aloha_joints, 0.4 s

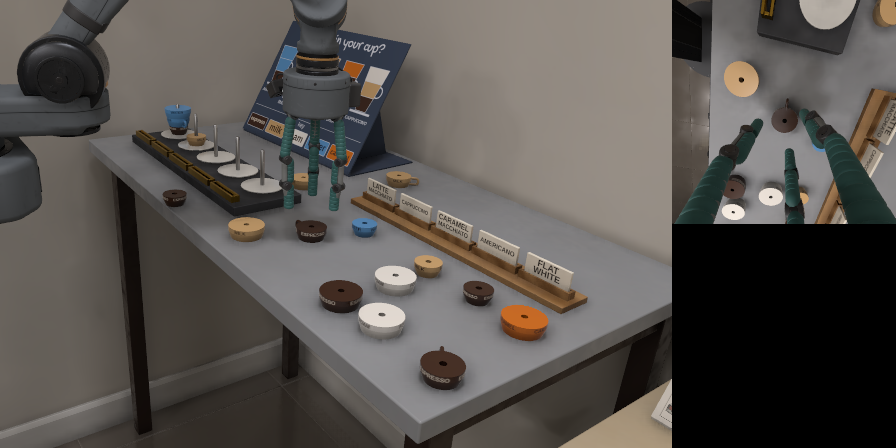R joints 18 5 27 108 -14 53 -1, 532 -183 73, 0 0 -100, 58 82 0, 66. Torso joints 739. Base. Camera -18 -987 444, 55 74 -39, 81 -58 5
[0.315, 0.080, 0.465, 1.887, -0.242, 0.923, -0.024, 0.52, 0.739, 0.000, 0.000, 0.000]

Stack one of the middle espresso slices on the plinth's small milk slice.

[0.311, 0.081, 0.471, 1.896, -0.239, 0.902, -0.015, 0.52, 0.739, 0.000, 0.000, 0.000]
